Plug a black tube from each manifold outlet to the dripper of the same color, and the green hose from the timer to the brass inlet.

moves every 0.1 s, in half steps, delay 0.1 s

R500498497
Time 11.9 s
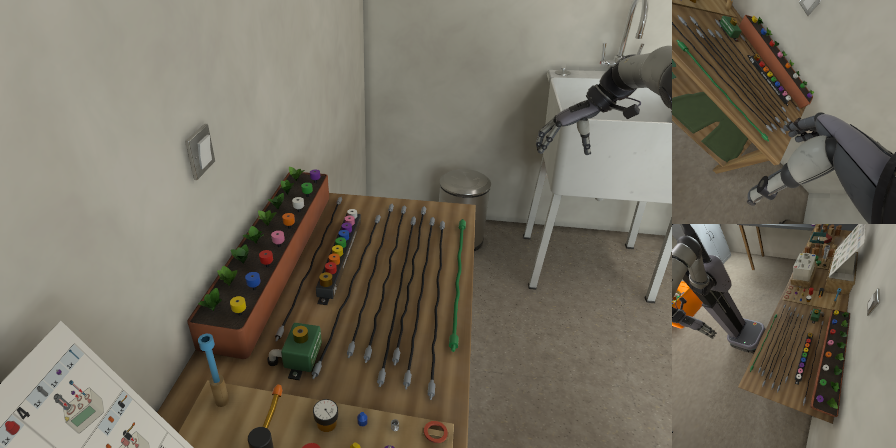C534 R628631513500600500403500525080t513490603i518589604m503590605r489590602e637569440

B503498500
B509492500
B518484500
B527476500
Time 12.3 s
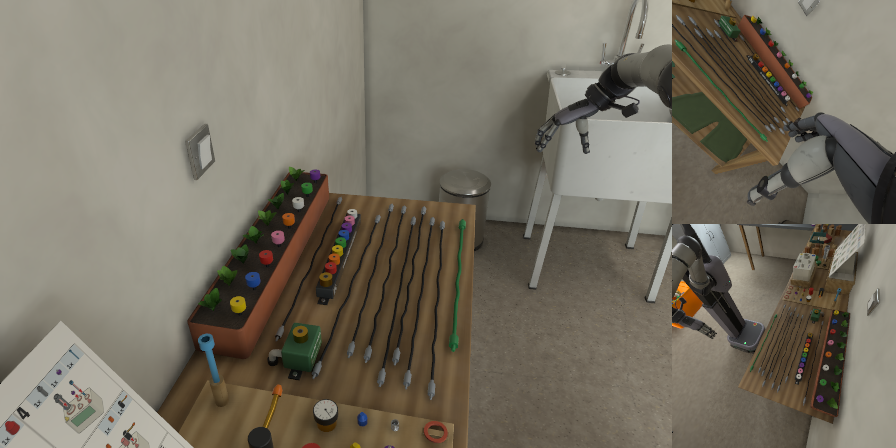C534 R626630516500600500403500525080t513490603i518589604m503590605r489590602e634569444

B536470500
B542464500
B546460500
B549458499
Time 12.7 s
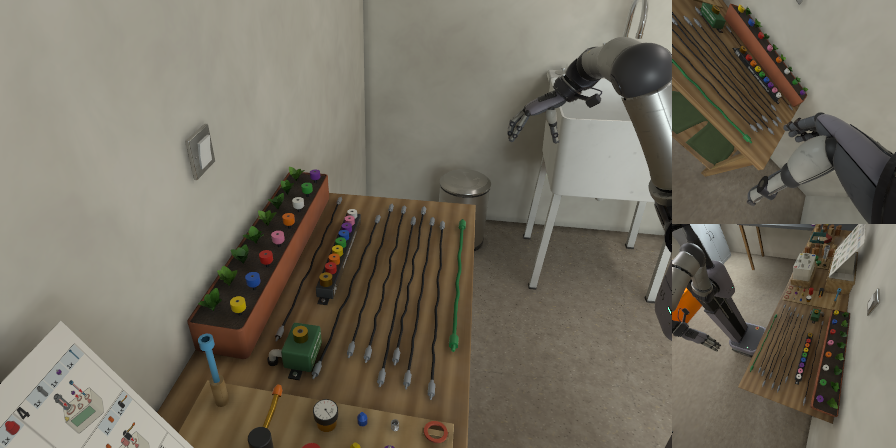C534 R612631535500600500403500525080t513490603i518589604m503590605r489590602e621569462

B550457499
B549458500
B546460500
B541464500
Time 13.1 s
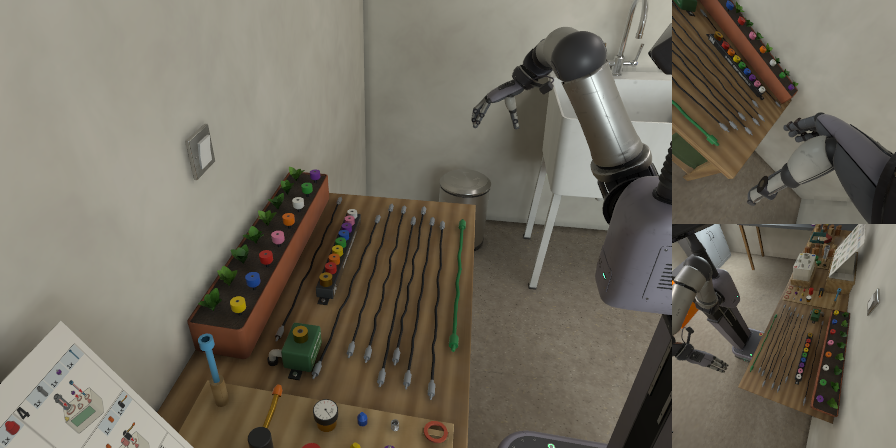C534 R596631558500600500403500525080t513490603i518589604m503590605r489590602e606569485

B535470500
B528476500
B520483500
B511491500
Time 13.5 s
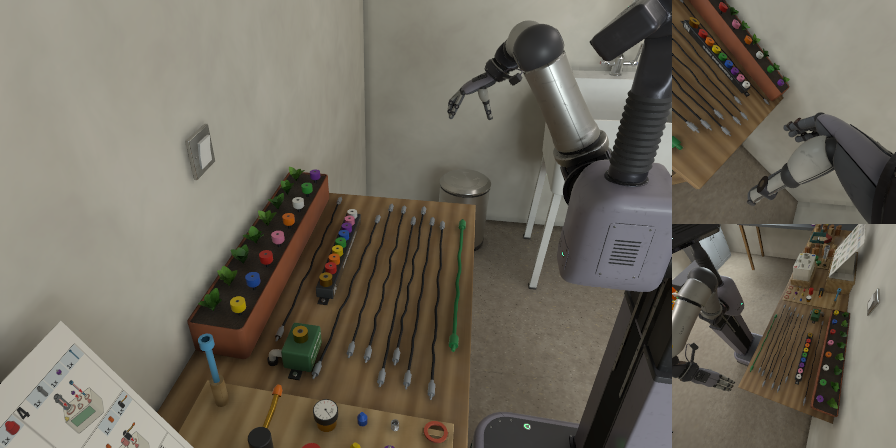C534 R586631572500600500403500525080t513490603i518589604m503590605r489590602e596569498

hold
hold
hold
hold
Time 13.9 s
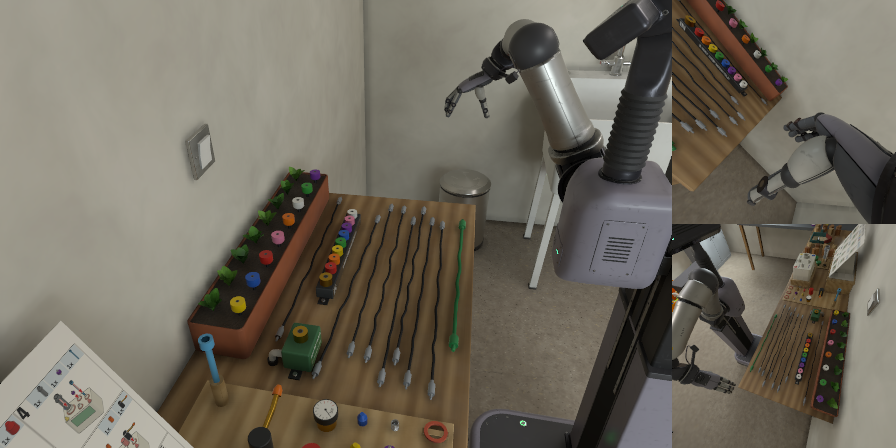C534 R586631572500600500403500525080t513490603i518589604m503590605r489590602e595569499

hold
hold
hold
hold
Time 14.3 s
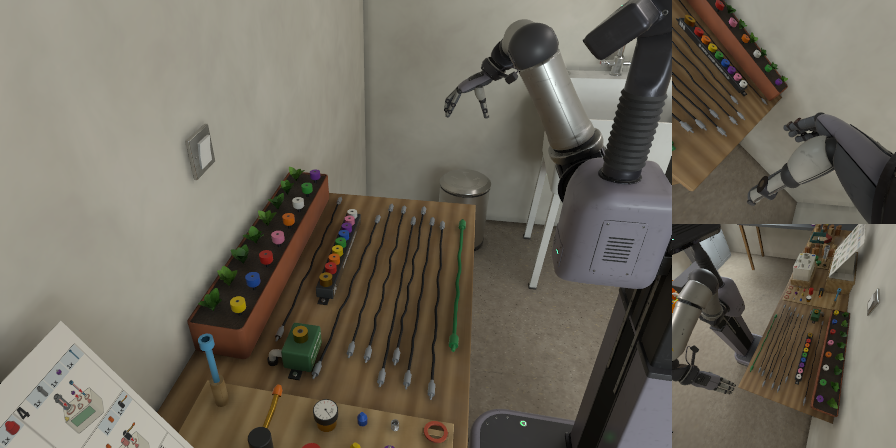C534 R586631572500600500403500525080t513490603i518589604m503590605r489590602e595569499

E503507
E512526
E521544
E523550
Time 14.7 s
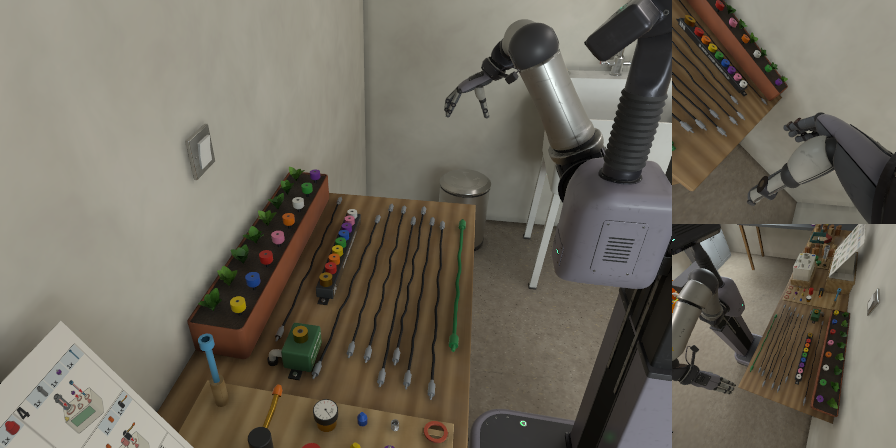C534 R586631572500600500403500525080t513490603i518589604m503590605r489590602e595569499

E517536
hold
hold
hold
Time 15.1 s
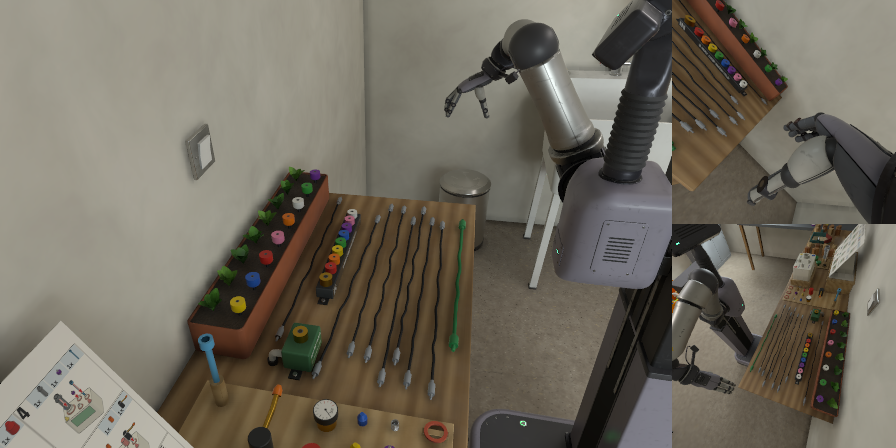C534 R586631572500600500403500525080t513490603i518589604m503590605r489590602e595569499

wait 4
Rr500498500
Ri501500500m501500500r500479500
Ri502500500r501454487
Rm502500500r502451465
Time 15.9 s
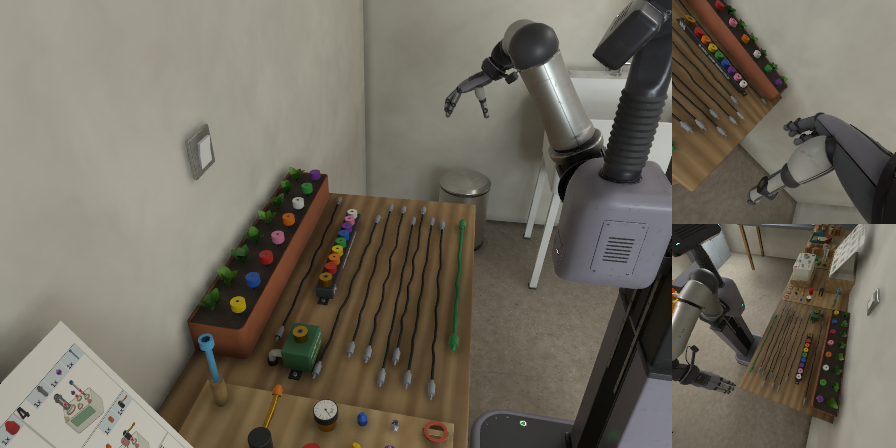C534 R586631572500600500403500525080t513490603i519589604m504590605r490565601e595569499

Rr502469455
Rr501491470
Rr501499487
Rr500499496
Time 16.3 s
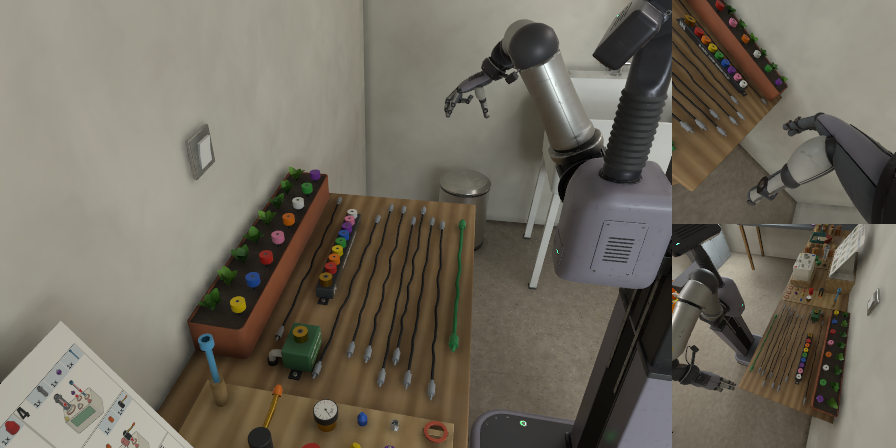C534 R586631572500600500403500525080t513489603i520589604m505590605r492535558e595569499

R495502499t500505501i500492501m500495500
R473514502500500507500t500510501m500489500
R445532505499502514500t500508501i500494500m500495500
R409552508499502522500t500505500i500497500m500495500
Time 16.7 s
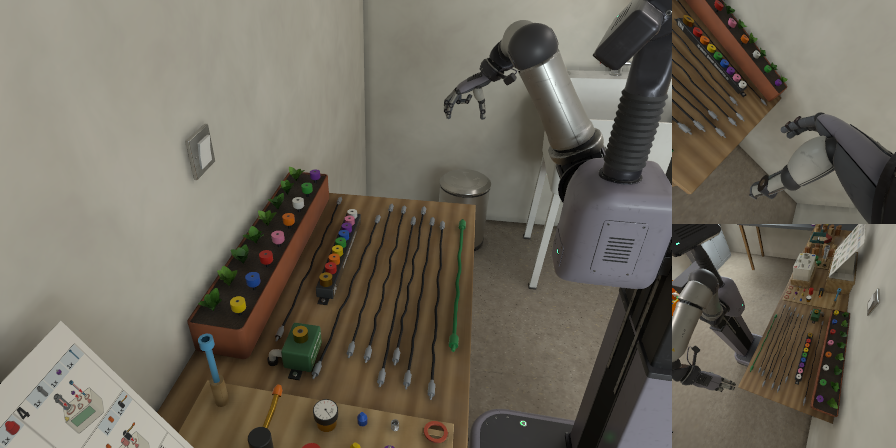C534 R582633573497600499403497525071t513498604i520581605m505582605r491533556e595570500

R383568512500504528500t500505501i500497501r500500499
R366578513501504532500t500515501i500492501m500492500r500500498
R359584515500506535500t499500500i500499500m500499500r500501500
R358584516500506535500t500496499
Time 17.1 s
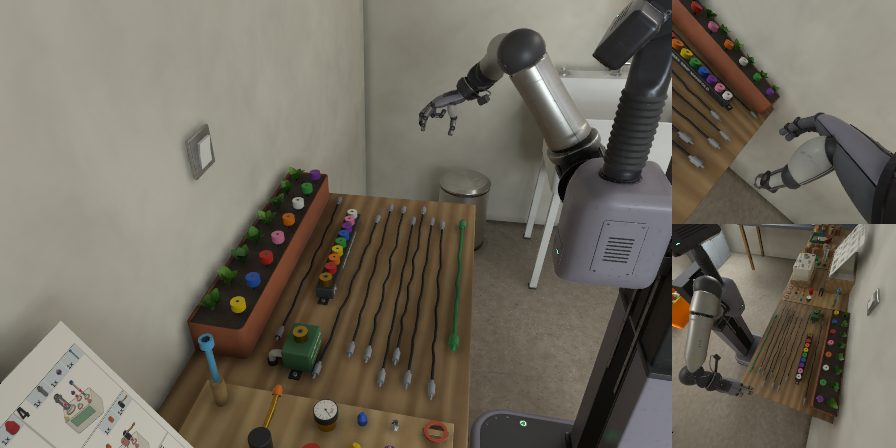C534 R561645576480598500406481527056t513507605i520575606m505577605r491534555e590574506

R357586514500508535500r500500501
R357586514499508533500
R357588514500506528500
R357590514500504516500
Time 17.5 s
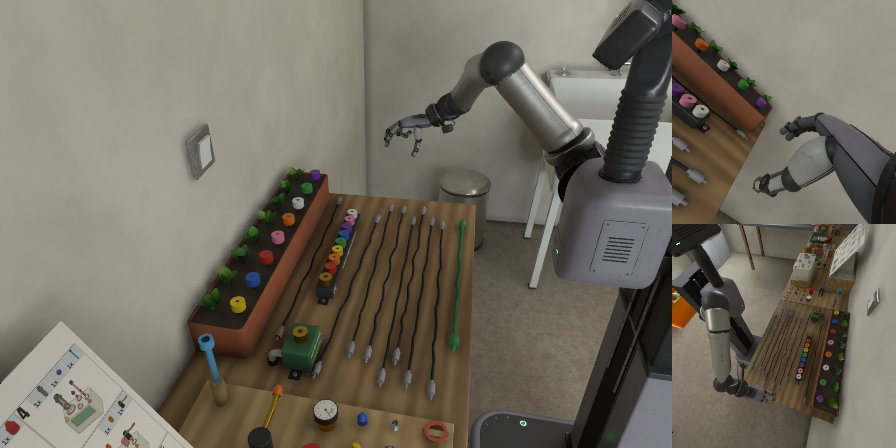C534 R537659578463593500411465530066t513500604i520578606m505579605r491534556e584583515

R359592515501500502500
R370590513501496478500
R382584510503492458500
R402572508504490449500
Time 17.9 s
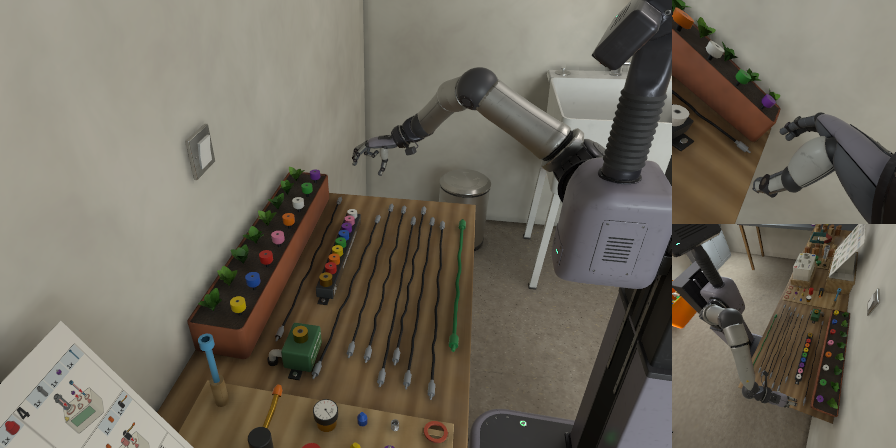C534 R515675581470596499408472529066t513500604i520578606m505579605r491534556e574600520

R421558505504492449500
R444544504505494457500
R461532500504496467500
R478518499
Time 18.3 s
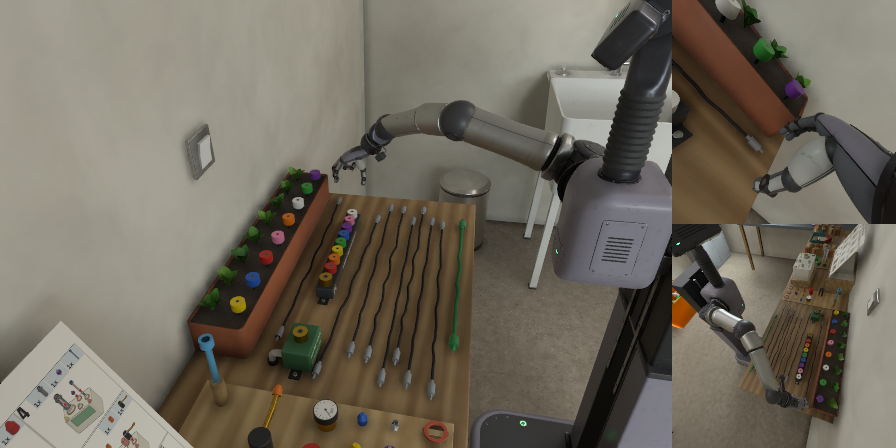C534 R505684583496600500403496524066t513500604i520578606m505579605r491534556e568617521

hold
hold
hold
hold
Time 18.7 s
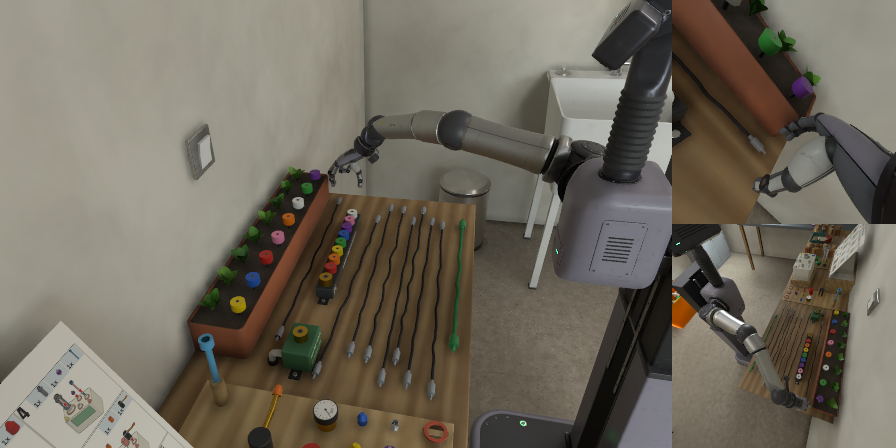C534 R504685583500600500403500524066t513500604i520578606m505579605r491534556e568620521

hold
hold
R502496496
hold
R501496495
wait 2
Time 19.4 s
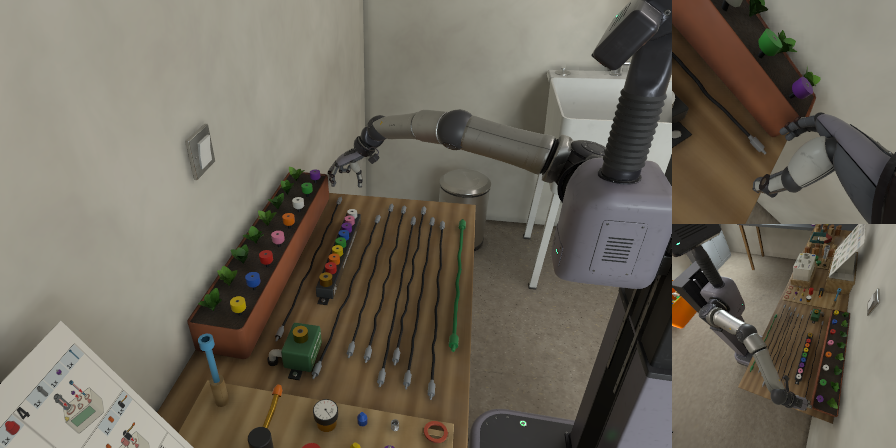C534 R504685582500600500403500524066t513500604i520578606m505579605r491534556e568619521

hold
R502508492502500499500t500499500i500502500m500501500
R501518486
R497534476t500499500
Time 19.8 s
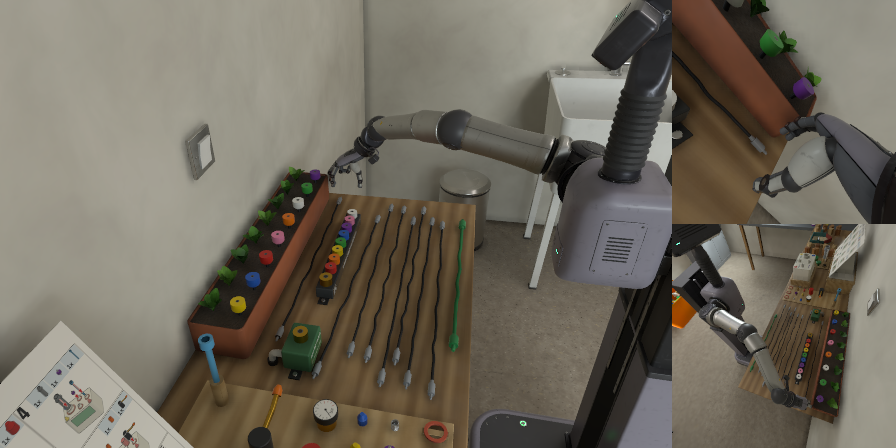C534 R504686581500600501403500524068t513499604i520580606m505580605r491534556e567619520

R497544472502502499500
R496548474
R497548483m500501500
R499536491502500499500
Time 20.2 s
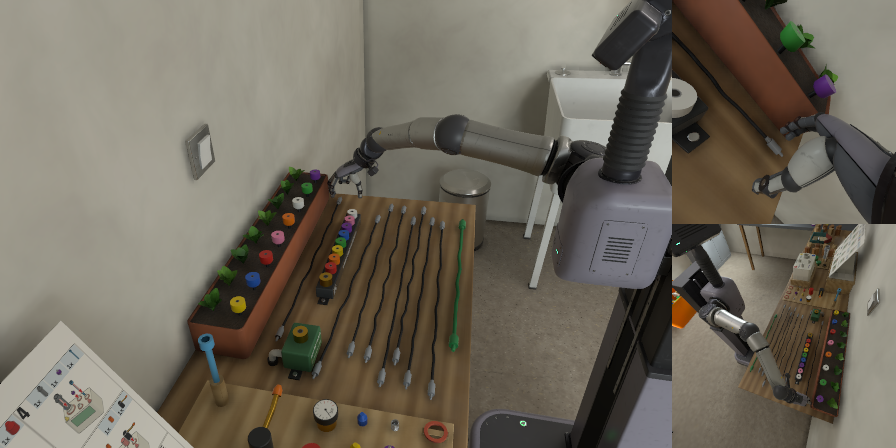C534 R503694578500600502403500525068t512499604i520580606m505580605r491534556e566622518

R501528495
R501514497
hold
hold
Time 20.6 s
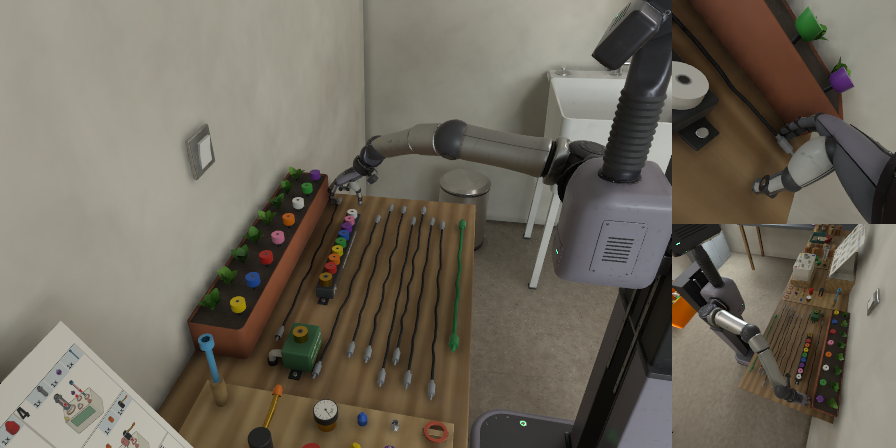C534 R503697578501600502403500524069t512499604i520580606m505580605r491534556e566624518

hold
Rt500506500i500496500m500495500
hold
Rt500506500i500496500m500495500
Rt500505500i500496500m500495500
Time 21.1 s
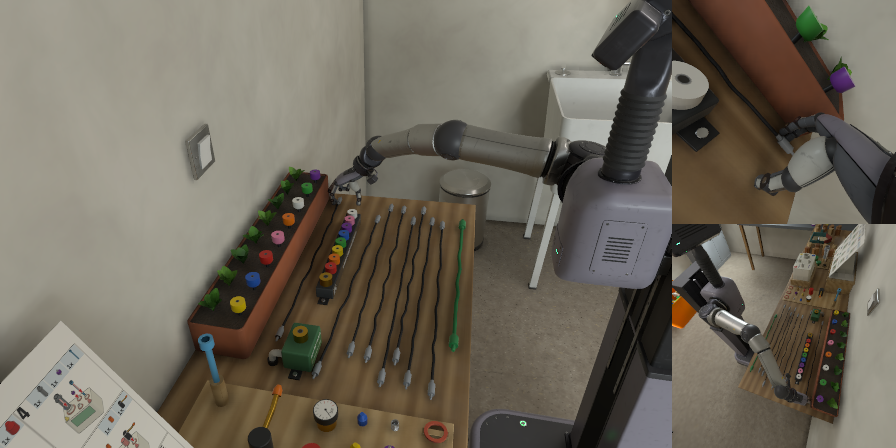C534 R503697578501600502403500524059t513504604i520576606m505575605r491534556e566624518

Rt500505500i500496500m500495500
Rt500505500i500496500m500495500
Rt500505500i500496500m500495500
Rt500505500i500496500m500495500
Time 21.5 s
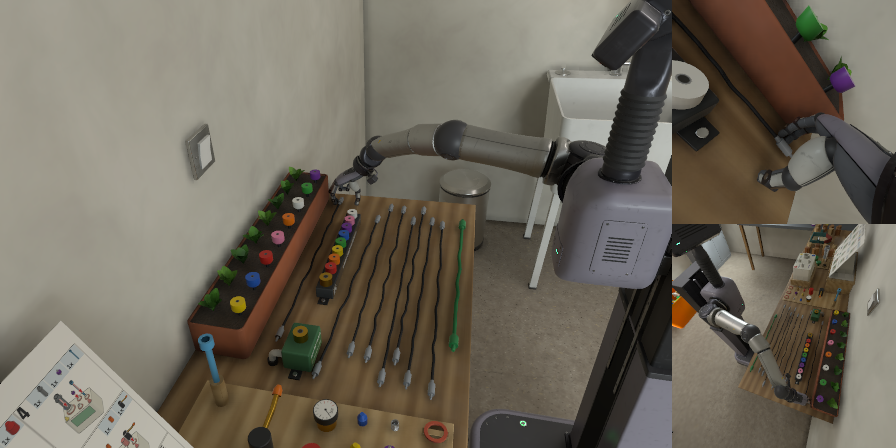C534 R503697578501600502403500524048t513510604i520571606m505570605r491534556e566624518

Rt500504500i500496500m500495500
Rt500504500i500496500m500495500
Rt500504500i500495500m500495500
Rt500504500i500495500m500495500
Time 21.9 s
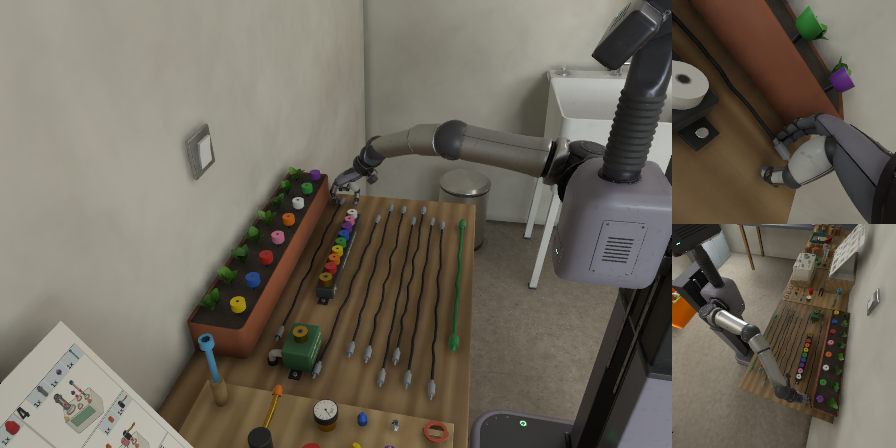C534 R503697578501600502403500524037t513515604i520567606m505563605r491534556e566624518

Rt500504500i500495500m500495500
Rt500504500i500494500m500494500
Rt500504500i500494500m500494500
Rt500504500i500494500m500494500
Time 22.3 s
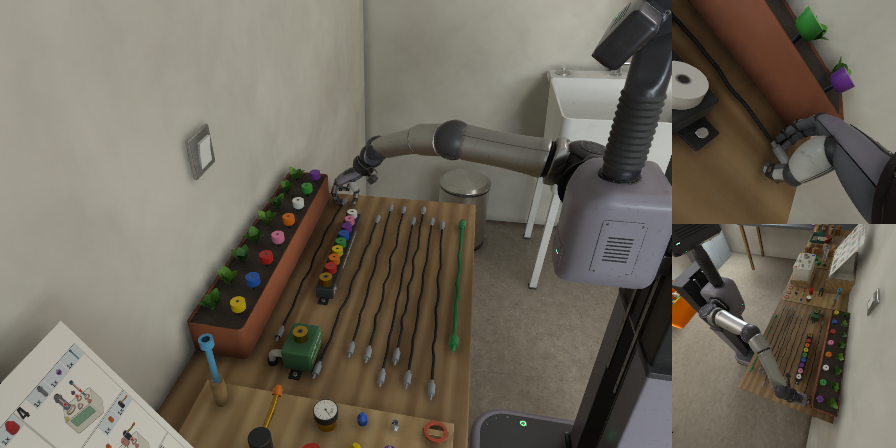C534 R503697578501600502403500524026t513519604i520560606m505556606r491534556e566624518

Rt500504500i500494500m500494500
Rt500504500i500494500m500494500
Rt500504500i500493500m500494500
Rt500504500i500493500m500494500
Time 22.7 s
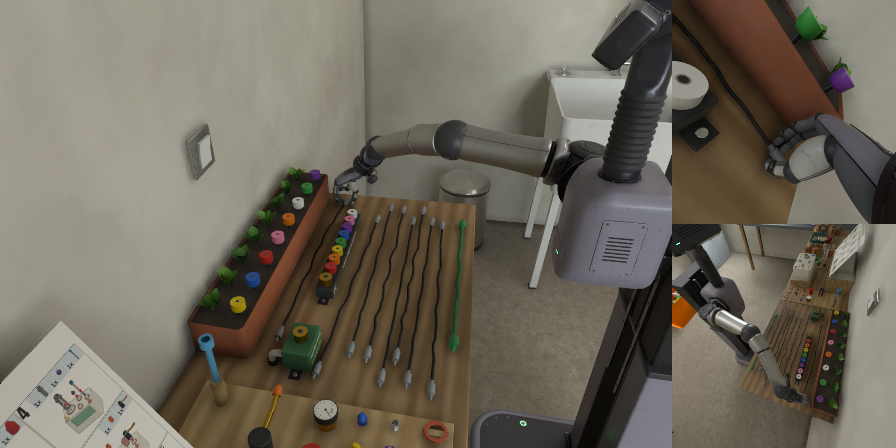C534 R503697578501600502403500524015t513524605i520553606m505549606r491534556e566624518

Rt500504500i500493499m500494499
Rt500501500i500493499m500499499
Rt499500500i500494500
Rt500509498i499497499m500495498r500500499
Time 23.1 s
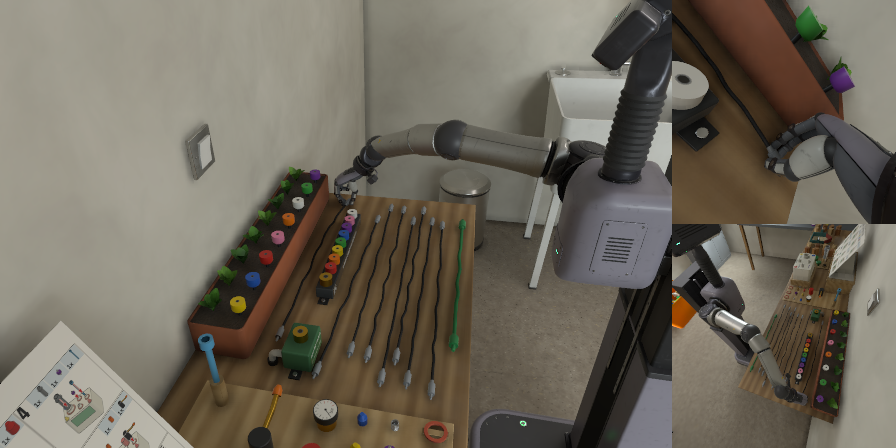C534 R503697578501600502403500524010t513524605i520547606m505547605r491534556e566624518

Rt502518494i498494497m499491496r500500497
Rt503521493i498493496m499490496
Rt502516494i499494497m499492496r500500497
Rt501516495i499492497m500491496
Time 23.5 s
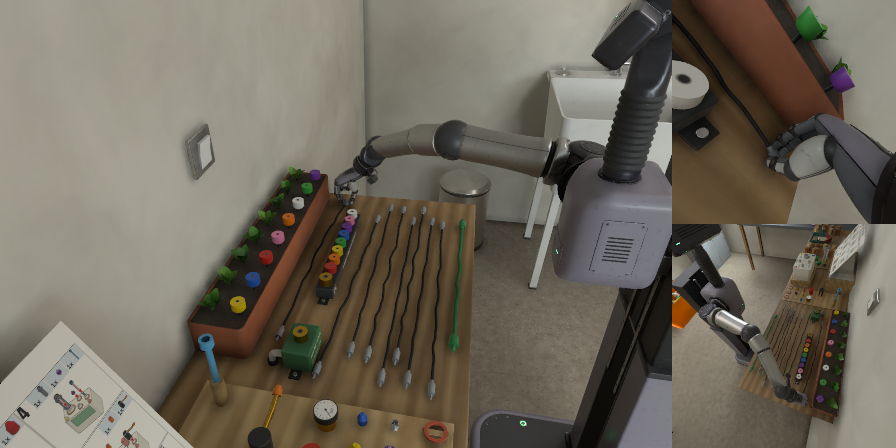C534 R503697578501600502403500524007t513527604i520547605m505546605r491534553e566624518

Rr500500498
Rr500500498
Rt501518494i498492497m499490496r500500498
Rr500501498
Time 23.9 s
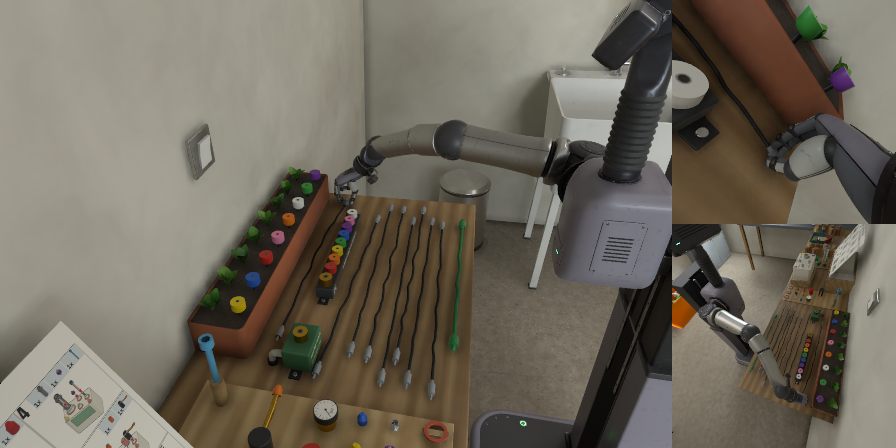C534 R503697578501600502403500524007t513526605i520546605m506545606r491534550e566624518

Rm498490495r500501498
Rt502519494i498491497r500501498
Rt502520493
Rm500489495r500501499
Rt502521493i498490496
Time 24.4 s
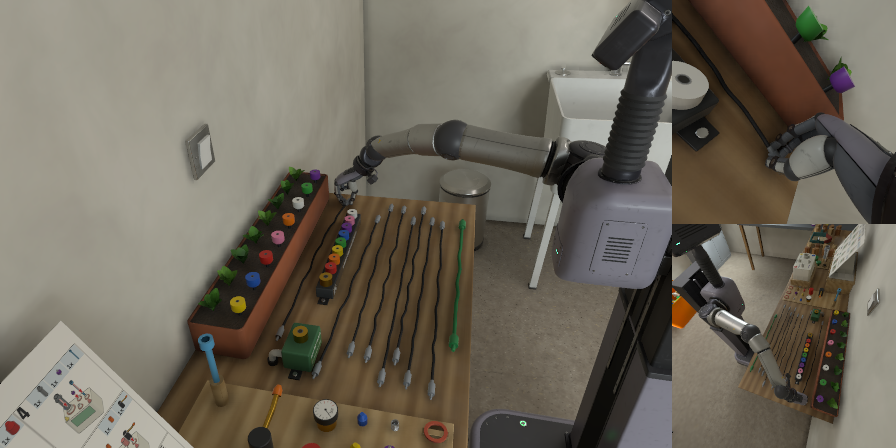C534 R503697577501600502403500524006t513527605i520546606m504545606r491535548e566624518

Rt502521492m500489494r500501499
Rt502522492m500488494
Rt502523491i497489495
hold
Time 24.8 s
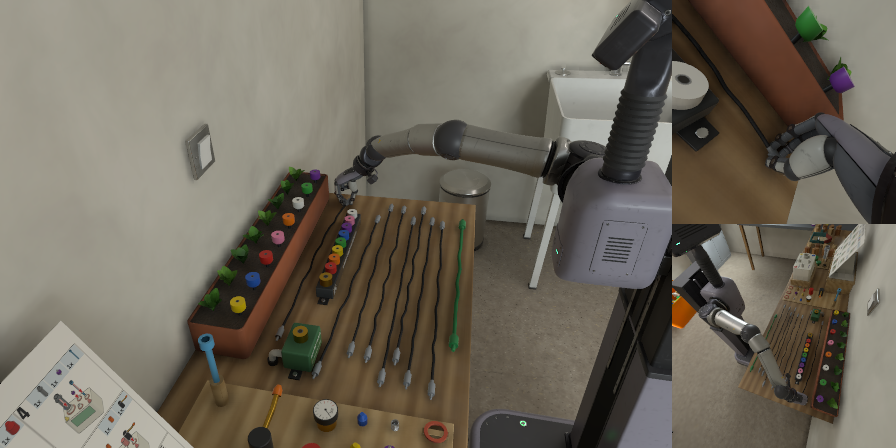C534 R503697578501600502403500524006t513527605i521546606m505545606r491536547e566624518

Rt502524491m498487494
Rm497487493
hold
hold
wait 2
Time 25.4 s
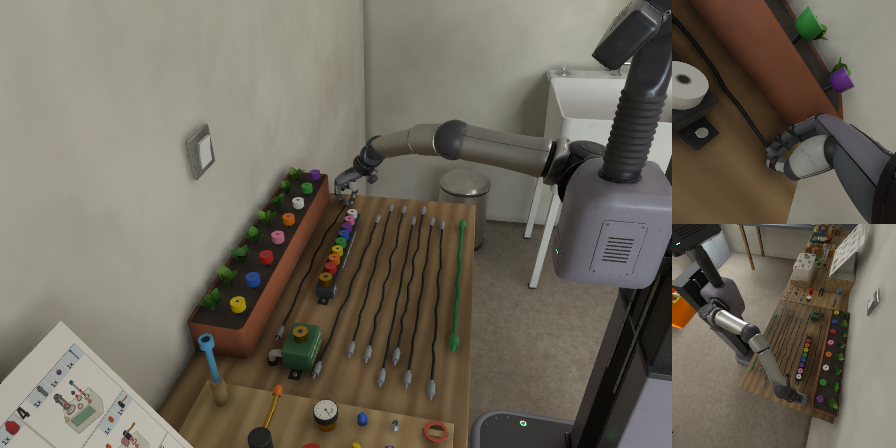C534 R503697578501600502403500524006t513526605i521545605m507545606r491536547e566624518

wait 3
R502490496501498502500
R505474492501492506500
R509446488504482511500
R514412480507470519500
R519392470508464528500
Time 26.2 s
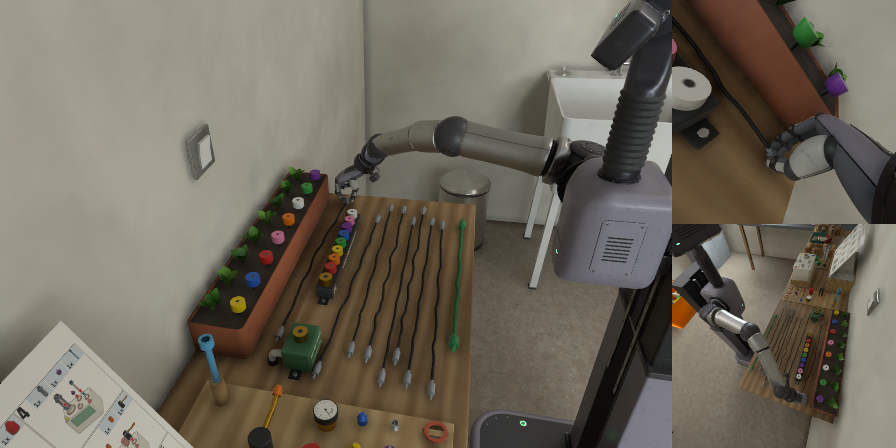C534 R504693577497600503402496519006t513526605i521545605m507545606r491536547e566617517

R524384458502462538500
R526388450498462548500
R526394442493464554500
R525402441487466557500
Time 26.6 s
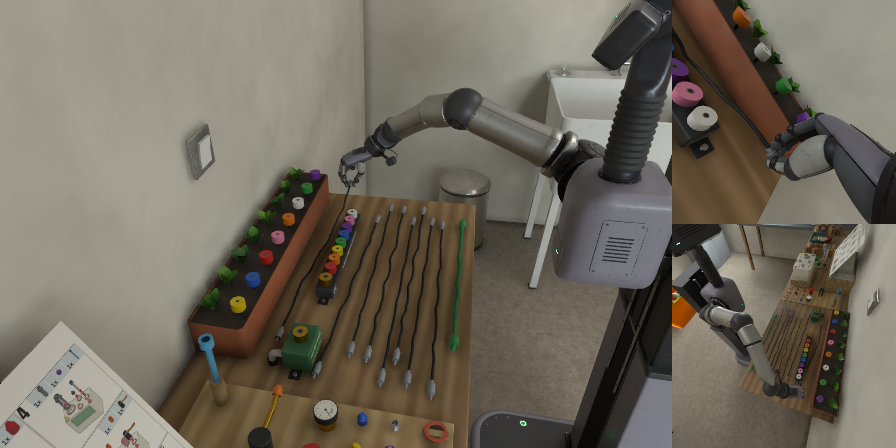C534 R506674570474597502403474498006t513526605i521545605m507545606r491536547e573599517

R524406439483468557500
R523410437481470558500
R523414437480472559500
R522416435477472558500
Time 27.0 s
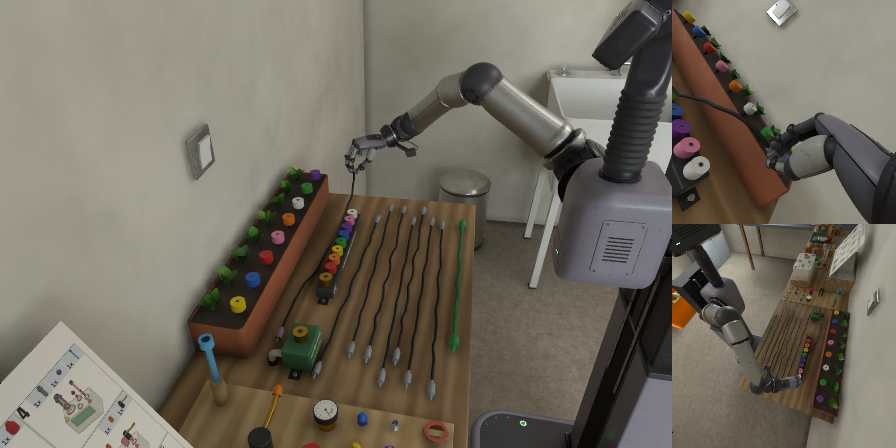C534 R509658560445583487419444485006t513526605i521545605m507545606r491536547e582590521

R522418435477472558500
R520418437477472558500
R519416435476474557500
R519414430475476555500
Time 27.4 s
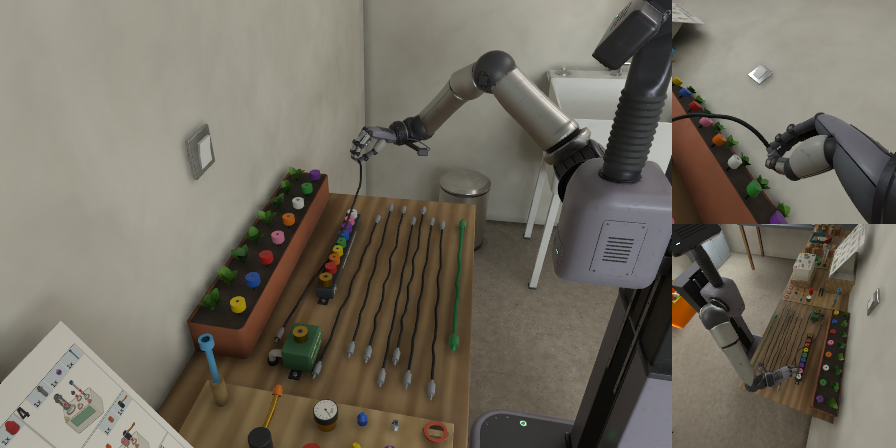C534 R512644549425557468445418483006t513526605i521545605m507545606r491536547e588588527

R517410427473476556500
R516404422474478553500
R514400419473482551500
R513394413473486549500
